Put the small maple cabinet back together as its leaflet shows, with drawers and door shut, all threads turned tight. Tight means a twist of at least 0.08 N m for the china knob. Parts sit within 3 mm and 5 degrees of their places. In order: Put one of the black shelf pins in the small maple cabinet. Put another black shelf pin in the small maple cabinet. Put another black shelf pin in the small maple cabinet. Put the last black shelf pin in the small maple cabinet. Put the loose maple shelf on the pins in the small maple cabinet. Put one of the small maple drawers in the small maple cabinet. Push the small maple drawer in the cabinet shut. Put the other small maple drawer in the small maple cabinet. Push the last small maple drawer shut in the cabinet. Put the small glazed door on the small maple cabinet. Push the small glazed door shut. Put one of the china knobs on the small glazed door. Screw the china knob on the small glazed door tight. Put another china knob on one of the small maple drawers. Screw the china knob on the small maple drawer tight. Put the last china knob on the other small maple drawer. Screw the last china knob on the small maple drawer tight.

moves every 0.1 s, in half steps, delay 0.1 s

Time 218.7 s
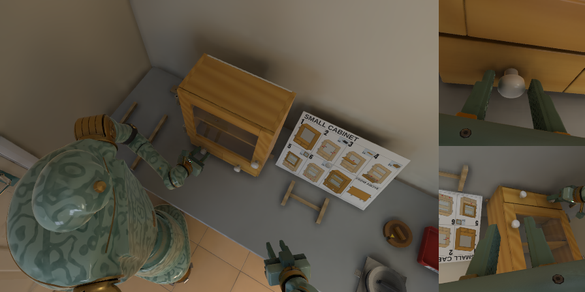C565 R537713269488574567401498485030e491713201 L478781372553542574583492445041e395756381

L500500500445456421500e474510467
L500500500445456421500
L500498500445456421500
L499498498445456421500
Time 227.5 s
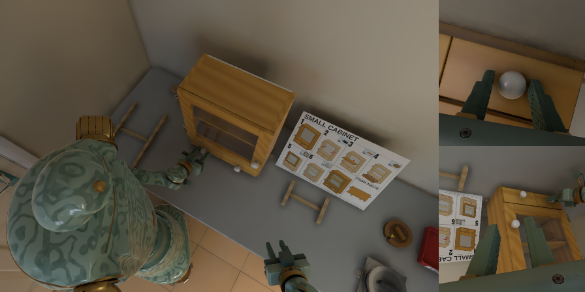C565 R536712269488574567401498485030e491713201 L477781374552542574417506555041e377760341

L501500502557544581500
L501500502555546579500e516502558
L501500502555546579500
L501498502557546581500
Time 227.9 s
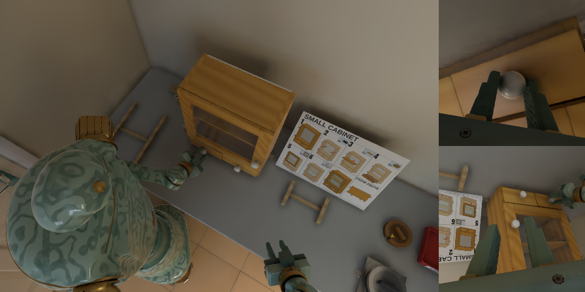C565 R536712269488574567401498485030e491713201 L477781373552542575450444566030e379761351

L501498502557546581500
L501498502555546579500e521494558
L500498503557548581500
L500498503557546581500
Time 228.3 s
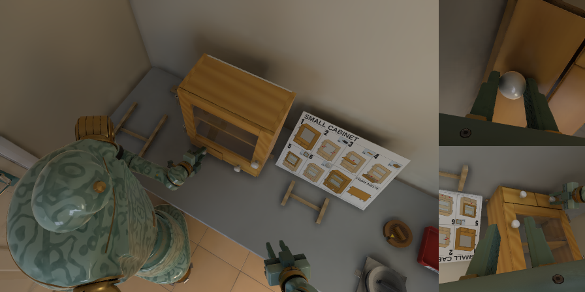C565 R537712269488574567401498485030e491713201 L478781373552542574517410539030e383760363

L501498502557544578500
L501496502558546576500
L501496502560548578500e532486552
L503496503557548578500
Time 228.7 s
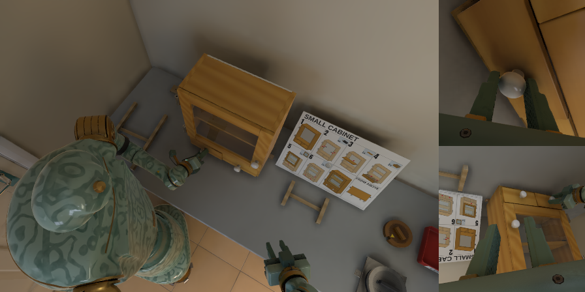C565 R537712269488574567401498485030e491713201 L478781372552543574573432488030e388758372

L503498503558546579500
L501498502557546578500
L501498502557548578500
L502498499555548579500
